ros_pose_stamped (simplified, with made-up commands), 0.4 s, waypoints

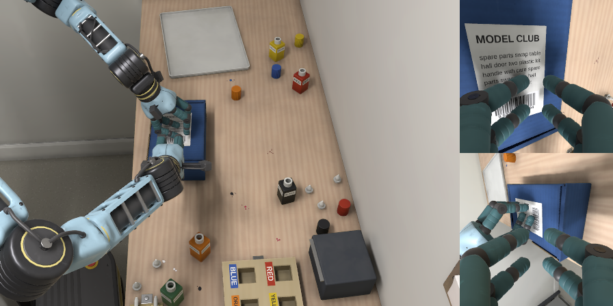R 450 -65 972, 16 79 -59, -12 -58 -81, 14, tips 19 -15 131, 19 16 131, -19 15 131, -19 -15 131. L 485 63 915, 45 -9 -89, 87 -18 46, 13, tips 19 14 131, 19 -15 131, -19 -15 131, -19 15 131. Base. Camera 409 -857 1903, 14 63 -77, 98 -21 0
right_pose: {position: {x: 0.4501, y: -0.0653, z: 0.9716}, orientation: {x: -0.888, y: 0.090, z: -0.047, w: 0.449}}
right_gripper: {position: 0.0145}
right_thumb: {thumb_x: 0.0187, thumb_y: -0.0150, thumb_z: 0.1310}
right_index: {index_x: 0.0186, index_y: 0.0157, index_z: 0.1310}
right_middle: {middle_x: -0.0186, middle_y: 0.0149, middle_z: 0.1307}
right_ring: {ring_x: -0.0186, ring_y: -0.0152, ring_z: 0.1306}
left_pose: {position: {x: 0.4852, y: 0.0628, z: 0.9146}, orientation: {x: 0.753, y: 0.614, z: 0.153, w: 0.182}}
left_gripper: {position: 0.0133}
left_thumb: {thumb_x: 0.0186, thumb_y: 0.0144, thumb_z: 0.1310}
left_index: {index_x: 0.0186, index_y: -0.0151, index_z: 0.1312}
left_middle: {middle_x: -0.0186, middle_y: -0.0148, middle_z: 0.1310}
left_ring: {ring_x: -0.0186, ring_y: 0.0145, ring_z: 0.1312}
base: {forward: 0.0000, left: 0.0000, turn_left: 0.000}

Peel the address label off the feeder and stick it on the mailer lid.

right_pose: {position: {x: 0.4497, y: -0.0652, z: 0.9716}, orientation: {x: -0.888, y: 0.090, z: -0.047, w: 0.449}}
right_gripper: {position: 0.0147}
right_thumb: {thumb_x: 0.0187, thumb_y: -0.0157, thumb_z: 0.1311}
right_index: {index_x: 0.0186, index_y: 0.0154, index_z: 0.1308}
right_middle: {middle_x: -0.0186, middle_y: 0.0154, middle_z: 0.1306}
right_ring: {ring_x: -0.0186, ring_y: -0.0162, ring_z: 0.1307}
left_pose: {position: {x: 0.4843, y: 0.0605, z: 0.9000}, orientation: {x: 0.753, y: 0.614, z: 0.153, w: 0.183}}
left_gripper: {position: 0.0130}
left_thumb: {thumb_x: 0.0186, thumb_y: 0.0145, thumb_z: 0.1316}
left_index: {index_x: 0.0186, index_y: -0.0153, index_z: 0.1316}
left_middle: {middle_x: -0.0186, middle_y: -0.0152, middle_z: 0.1313}
left_ring: {ring_x: -0.0186, ring_y: 0.0143, ring_z: 0.1314}
